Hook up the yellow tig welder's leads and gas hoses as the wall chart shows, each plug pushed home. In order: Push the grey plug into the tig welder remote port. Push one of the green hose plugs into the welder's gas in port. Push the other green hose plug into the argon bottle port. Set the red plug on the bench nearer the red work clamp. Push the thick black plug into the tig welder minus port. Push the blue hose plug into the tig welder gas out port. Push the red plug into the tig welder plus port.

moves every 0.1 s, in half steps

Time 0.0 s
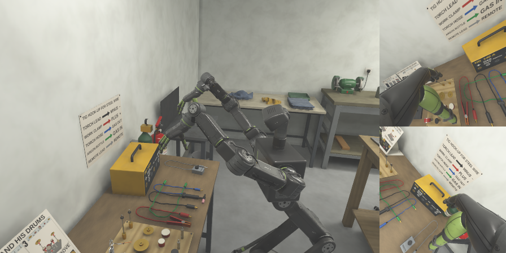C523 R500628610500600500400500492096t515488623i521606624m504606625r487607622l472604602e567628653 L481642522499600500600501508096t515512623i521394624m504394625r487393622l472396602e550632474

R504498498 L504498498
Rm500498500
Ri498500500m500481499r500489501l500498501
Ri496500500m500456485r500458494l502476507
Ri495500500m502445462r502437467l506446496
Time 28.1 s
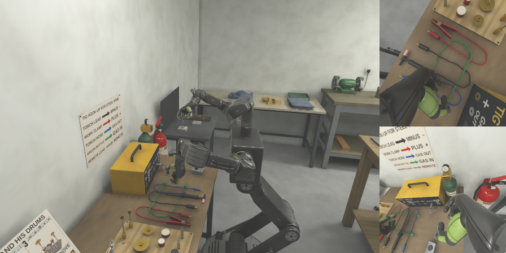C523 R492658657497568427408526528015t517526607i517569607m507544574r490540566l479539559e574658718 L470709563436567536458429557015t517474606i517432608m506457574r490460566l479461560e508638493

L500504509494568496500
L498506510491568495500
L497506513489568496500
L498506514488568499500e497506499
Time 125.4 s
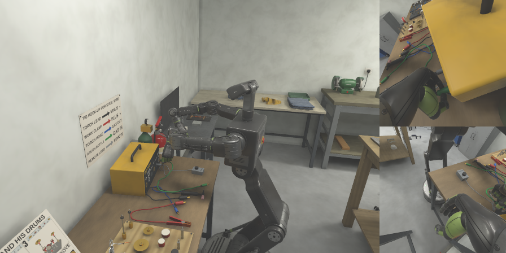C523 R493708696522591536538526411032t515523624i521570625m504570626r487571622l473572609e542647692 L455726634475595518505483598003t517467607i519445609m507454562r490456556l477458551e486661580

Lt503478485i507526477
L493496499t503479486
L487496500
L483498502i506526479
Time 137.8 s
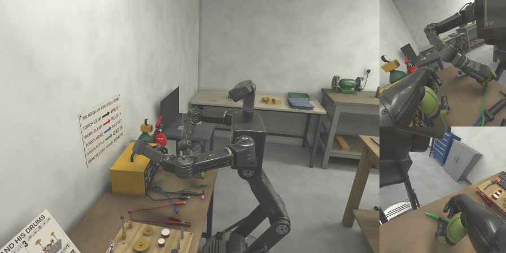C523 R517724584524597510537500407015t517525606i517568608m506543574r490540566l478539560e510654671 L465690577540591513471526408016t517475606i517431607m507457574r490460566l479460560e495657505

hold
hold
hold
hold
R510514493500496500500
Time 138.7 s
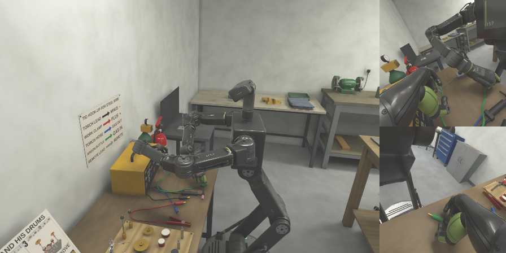C523 R521732582524597511542500409015t517525606i517568608m506543574r490540566l478539560e509660666 L465690578540591513471526408016t517475606i517431607m507457574r490460566l479460560e494657505

R507538496
R504528500
R503518501
R503508501
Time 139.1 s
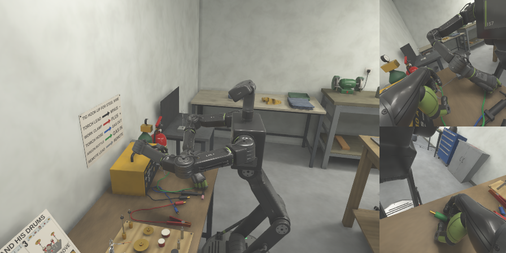C523 R521739581524597511543500409015t517525606i517568608m506543574r490540566l478539560e509664664 L465690578540591513471526408016t517475606i517431607m507457574r490460566l479460560e494657505

hold
hold
Rt500505500i501495500
hold
R501502502
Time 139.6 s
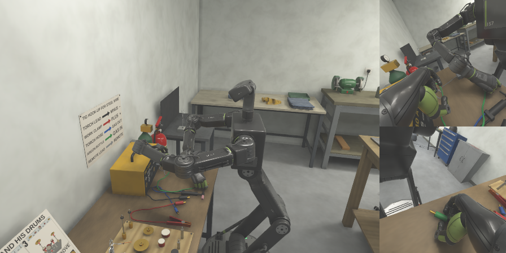C523 R521739581523597511543500409011t518528606i518565608m506543574r490540566l478539560e509664664 L465690578540591513471526408016t517475606i517431607m507457574r490460566l479460560e494657505

Ri500495500
R503502501
Rt499498501i500495500
Rt499497501i500495501
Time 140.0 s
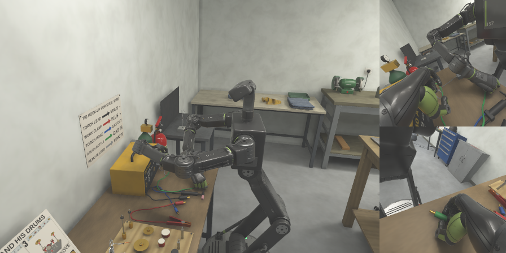C523 R521739581523597511542500409007t518530606i518560607m506543574r490540566l478539560e509664664 L465690578540591513471526408016t517475606i517431607m507457574r490460566l479460560e494657505

hold
Ri500495501
Ri500495500
Ri501495500
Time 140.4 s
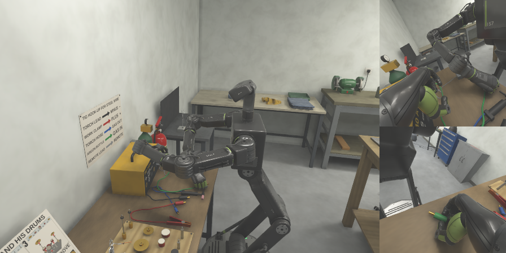C523 R522739580524597511543500409007t518528606i519556608m506543574r490540566l478539560e509664664 L465690577540591513471526408016t517475606i517431607m507457574r490460566l479460560e494657505

Rt500505498i501496497m500500499
Rt501515494i503488491m500500497r500501498l501500498
Rt502523489i504482485r500500497
Rt502523488i505479484m500500497l501500497
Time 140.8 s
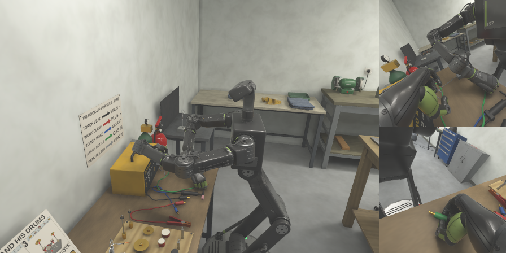C523 R521739581524597511543500409002t518532605i519555607m506543572r490540564l479539558e509664664 L465690578540591513471526408016t517475606i517431607m507457574r490460566l479460560e494657505

Rt503523487i506476483m500500497r500500497
Ri505477483m500500497r500500497l501500497
Rm500500497r500500497
hold
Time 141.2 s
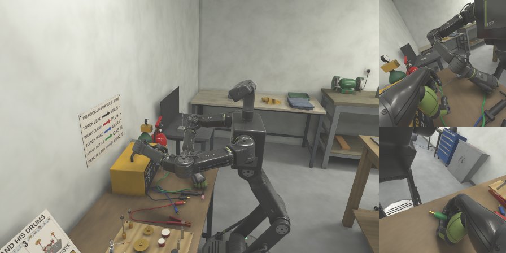C523 R521739581524597511542500409001t518534606i519556608m506543568r490540560l479539555e509664664 L465690578540591513471526408016t517475606i517431607m507457574r490460566l479460560e494657505

Rm500500497r500501497l500500498
hold
Rm500500497l500501498
Rm500501498r500501498
hold
Rm500501498l500501499
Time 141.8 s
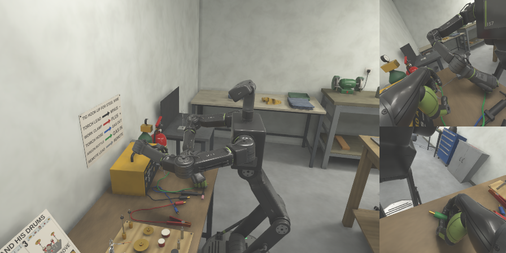C523 R521739581524597511542500409001t518534606i519556608m506544563r490541557l479541552e509664664 L465690578540591513471526408016t517475606i517431607m507457574r490460566l479460560e494657505

Rm500501499r499501499
hold
R503488501
R503464501
R501434502501498502500t502520487r500501499l500501499
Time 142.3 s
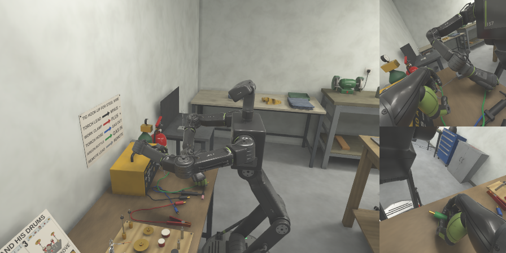C523 R521734581523597511543500409002t518534606i519556609m506545563r490542556l478541551e509662665 L465690578540591513471526408016t517475606i517431607m507457574r490460566l479460560e494657505

R498412505t501516490i504479486m500501499
R489406519507490505500t500511493i503483489m500501498r500501498l500501498
R473414540514478511500t500509494i503484490r500501499
R459426556520466517500t501512493i504482488m500499500l501500500
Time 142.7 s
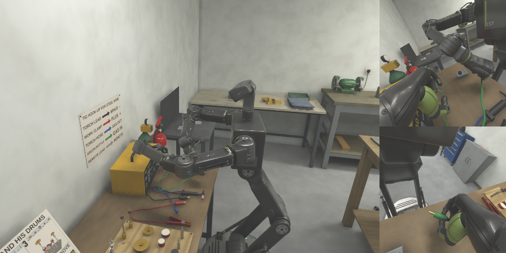C523 R517716587515597520552509415002t518534606i519556609m506546561r490543555l478542550e508649667 L465690578540591513471526408016t517475606i517431607m507457574r490460566l479460560e494657505

R450442570524458522500t501514491i504480485l500500501
R446452576528452524500t502517489i505478483r500500501
R443454579526450525500t502519487i506476481m500500501
R446454580525446528500t502521486i506475479
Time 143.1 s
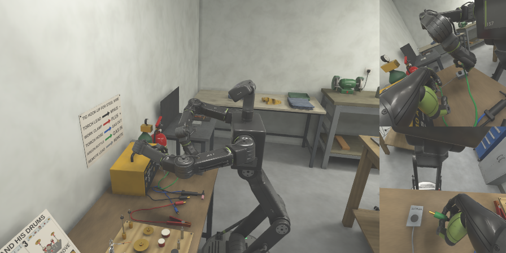C523 R504705603488592537574534441002t518534606i518556609m506545562r490543556l478542551e509636666 L465690578540591513471526408016t517475606i517431607m507457574r490460566l479460560e494657505

R448456579521442530500
R450458578517438530500
R451460578511436526500
R453462577508434521500
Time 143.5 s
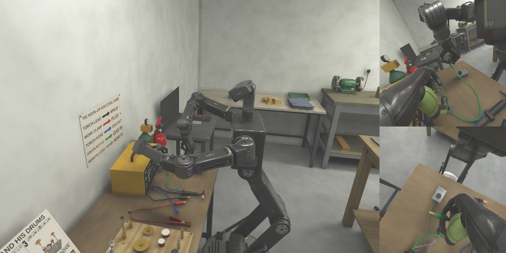C523 R491696619453582533582554482001t517534606i519556609m506545563r490543556l478542551e514626671 L465690578540591513471526408016t517475606i517431607m507457574r490460566l479460560e494657505

R455464576503432516500
R456466573502432508500
R461466570503432501500t503519488i506476481l501500500
R470466566505432493500t502514492i504479485
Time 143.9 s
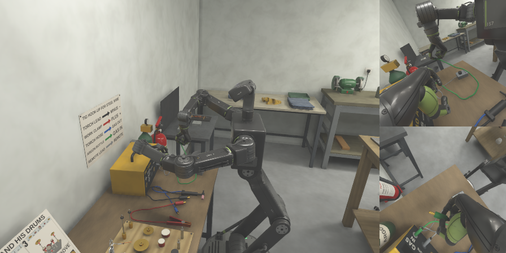C523 R481689634440580506578557525001t518534606i518556609m506545563r490543556l478542551e522625685 L465690578540591513471526408016t517475606i517431607m507457574r490460566l479460560e494657505

R481468561508432485500t502517490i505477483e532494538
R486472554513434480500t503519487i506475479e522492522
R486474549516438479500t503521487i506474478e513490509
R478476546522440476500
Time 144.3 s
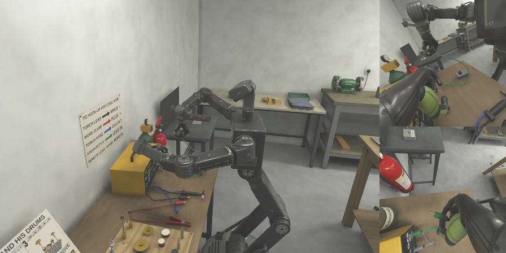C523 R478684645454588489564542564001t518534606i519556609m506545563r490543556l478542551e528623691 L465690578540591513471526408016t517475606i517431607m507457574r490460566l479460560e494657505

R462476545528440475500t503520487e490478476
R446478544533442477500e482468460
R433478544537444480500e475476454
R428482540536444482500e473490460
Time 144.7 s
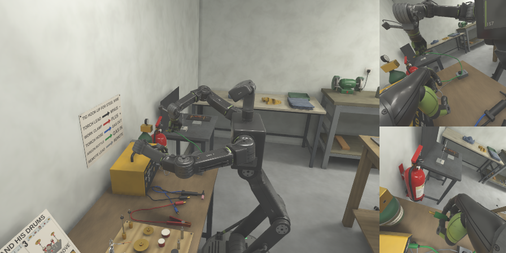C523 R466679655474596496535513593001t518534606i519556609m506545563r490543556l478542551e525618684 L465690578540591513471526408016t517475606i517431607m507457574r490460566l479460560e494657505

R429486537530444488500e479498470
R439490530521450494500e490500485
R455494518511458499500
R475496508503472501500
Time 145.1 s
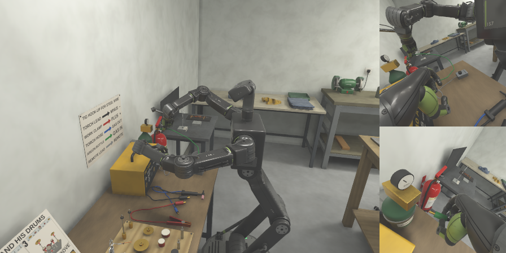C523 R455678661480598501502500600001t518534606i519556609m506545563r490543556l478542551e523618681 L465690578540591513471526408016t517475606i517431607m507457574r490460566l479460560e494657505

R490496503
Rt502519489i506475480
R501498497501498502500t502514492i505479484m500500499r500501499l500500499
Rt501510495i504482487m500501498r500501498
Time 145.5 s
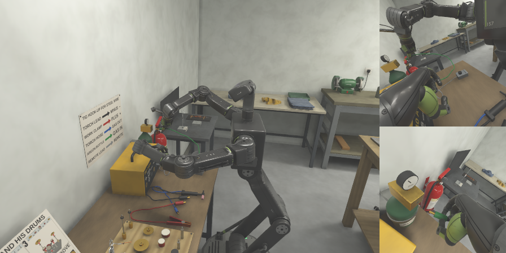C523 R454678661479598500499500600002t518534606i518556609m506545562r490544555l478542550e523618682 L465690578540591513471526408016t517475606i517431607m507457574r490460566l479460560e494657505

Rt501507496i504484489r500501499
Rm501500500
Rm500499501r500500501l500500501
hold
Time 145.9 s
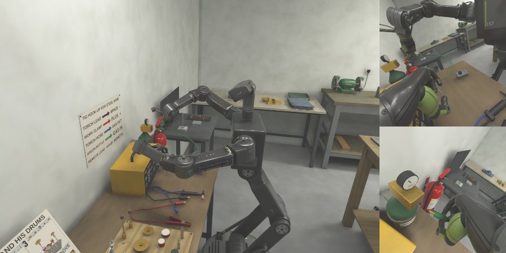C523 R454678661479598500499500600003t518533607i518556609m507545562r490544555l478542550e523618682 L465690578540591513471526408016t517475606i517431607m507457574r490460566l479460560e494657505

hold
hold
hold
R493498495498516501500
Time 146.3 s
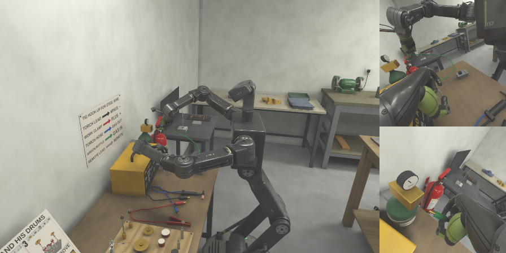C523 R454678661479598500500500600003t518533607i518556609m506545562r490544556l478542551e523618682 L465690578540591513471526408016t517475606i517431607m507457574r490460566l479460560e494657505

R481498489499530503500
R473498486499534503500
R477496489502532504500
R488496493501522502500t500510495m500500501r500499500
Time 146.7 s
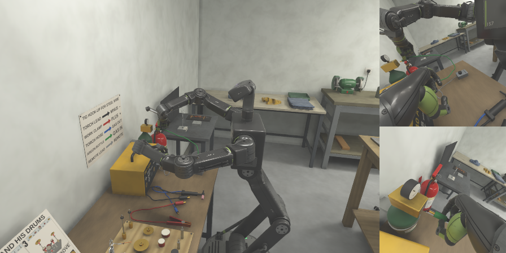C523 R448678658477597506524500597003t518533607i518556609m506545562r490544556l478542551e517620673 L465690578540591513471526408016t517475606i517431607m507457574r490460566l479460560e494657505

Rt500509495
Rt500508495
hold
hold
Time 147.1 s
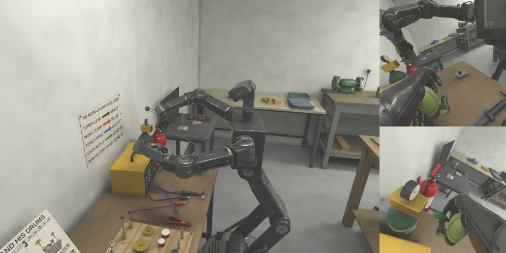C523 R448678658477597506526500597002t518533607i518556609m506545563r490543556l478542551e516621671 L465690578540591513471526408016t517475606i517431607m507457574r490460566l479460560e494657505

hold
hold
hold
hold
hold
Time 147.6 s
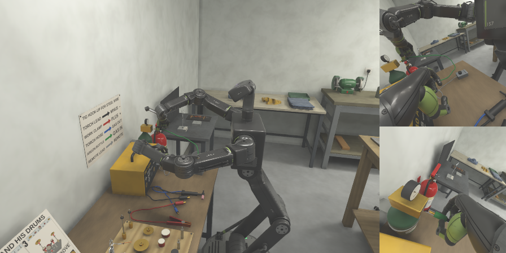C523 R448678658477597506526500597002t518533607i518556609m506545563r490543556l478542551e516621671 L465690578540591513471526408016t517475606i517431607m507457574r490460566l479460560e494657505

hold
hold
hold
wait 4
R498498501501502502500
